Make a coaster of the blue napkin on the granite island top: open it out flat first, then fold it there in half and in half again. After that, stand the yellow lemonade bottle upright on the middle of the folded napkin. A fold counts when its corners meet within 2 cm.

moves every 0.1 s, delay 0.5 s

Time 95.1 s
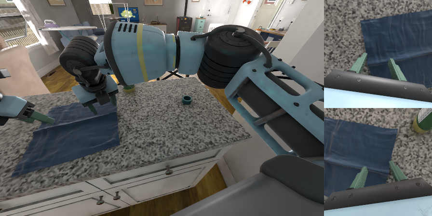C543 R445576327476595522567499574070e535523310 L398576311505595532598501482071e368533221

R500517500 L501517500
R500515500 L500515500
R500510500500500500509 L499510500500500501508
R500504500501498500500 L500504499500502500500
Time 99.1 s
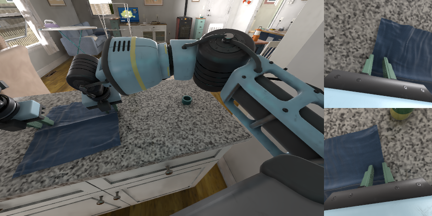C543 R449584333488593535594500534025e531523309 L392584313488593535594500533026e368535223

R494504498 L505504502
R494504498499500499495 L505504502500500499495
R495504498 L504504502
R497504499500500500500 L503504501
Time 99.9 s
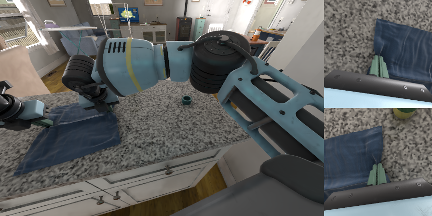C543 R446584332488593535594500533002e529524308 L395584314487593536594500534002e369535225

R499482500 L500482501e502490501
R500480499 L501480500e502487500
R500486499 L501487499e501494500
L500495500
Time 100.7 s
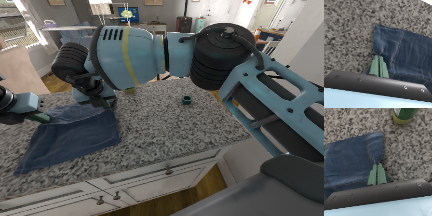C543 R446576332488593535594500533002e529520306 L395577314488593535594500534002e369531225

L500501500
R501491502501500500500 L501492502501500501500
R505472506505501502500 L503472506504501502500
R507454509507501503500 L504454509507501503500
R507447510508501503500e510471492 L504447511508501503500e505480503
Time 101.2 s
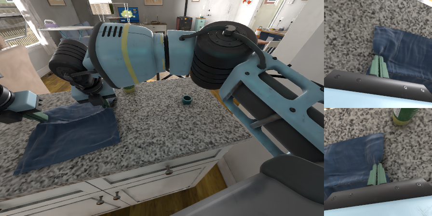C543 R446576332488593535594500533002e529520306 L395576314488593535594500534002e369531225

R503447513507501502500 L501447514507501502500e508478506
R497450518 L496449519e512479513
R494457520 L494457520e514482517
R494466518 L494466519e514485517
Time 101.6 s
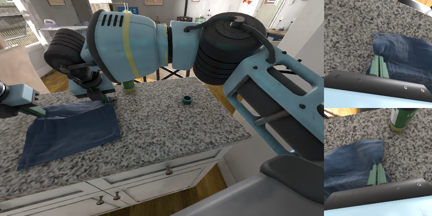C543 R447565334486590541595500533002e532515305 L396566316486590541595500533002e370528226

R497478508 L497478508
R503495489 L503495489
R509511473 L509511473
R512522464 L512523463
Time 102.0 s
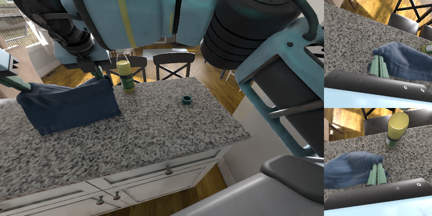C543 R447544341485587546595500532002e530507300 L395544324485588546595500532002e375519231

R513531461 L513531460500500500500
R513535461 L513535461e485514470
R513536463 L512536463e488513472
R513535464 L512536464e490513474
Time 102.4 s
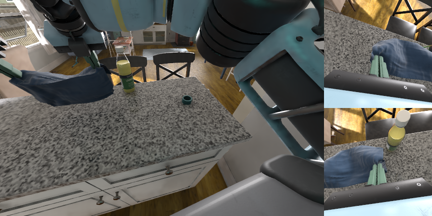C543 R448541338484587547595500532002e531504300 L396541321484587546595500532002e375518229

R512536465498500499500 L512537465498500499500e492514478
R511536465496500498500 L512537466496500499500
R511537467494500498500 L511537467494500498500
R510535470493500498500 L510535470493500498500
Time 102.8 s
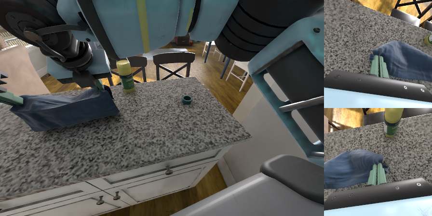C543 R454555321484587547595500532002e538504303 L402555304484587547595500532002e368524216

R509530475495500498500 L508530474494500498500
R507526480 L507525480
R504520486499500499500 L505520486
R502513493e496502499 L502514493
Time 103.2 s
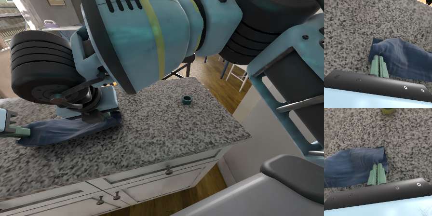C543 R459571306486589542595500532002e538508305 L407571289486589543595500532002e365531208

R501507498500500500510 L499507498500500500510
R502503501500500500508 L498503499500500500508
R504502502499500500517 L496502499500500500515
R506502502 L494502498
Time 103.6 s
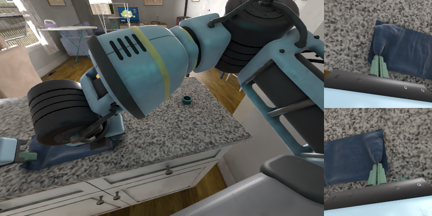C543 R462582297488592538595500532002e536512306 L410582280487592538595500532002e364535204

R507502502500500500526 L493502498499500500511
R506502503 L494502498
R504502503 L495502499
hold
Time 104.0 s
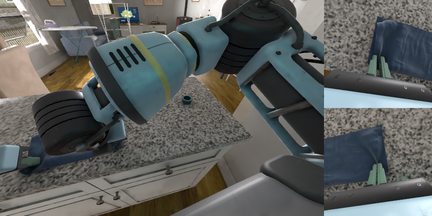C543 R463583297487592538595500532002e536512306 L409583279487591538595500532019e363536202

R501497501 L498498500
R501489500 L499489500
R500480500 L500480501
R500475500 L500475500e501488500
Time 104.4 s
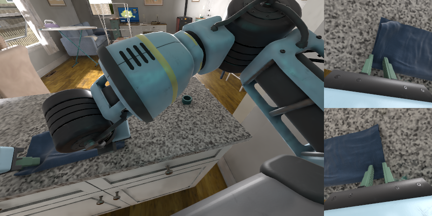C543 R465583298487592538595500532027e539511307 L407583278487592538595500532028e363537200

R500479500 L500478500
R500489500 L500489500
hold
L500500501
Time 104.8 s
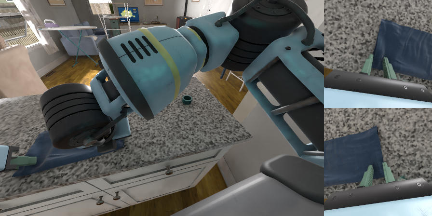C543 R465577298487592538595500532028e540509306 L407578278487592538595500532028e363536200

hold
R499500499501500500505 L504499505498500499504
R498499498502500501500 L510498516493500497500
R498499496504500501505 L516497528488501496505
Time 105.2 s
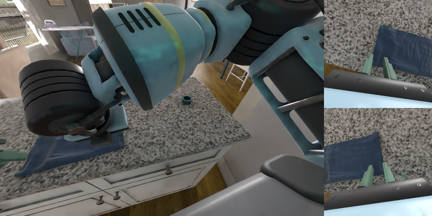C543 R465573298488592538595500532028e541507306 L407574278487592538595500532028e364533200

R497500495504500502500 L521497535487501496500
R497500494504500502504 L523496537487500496505
R497499493505500501500 L525495538487500495500
R497499494505500501500 L527496538487500495500e528488552
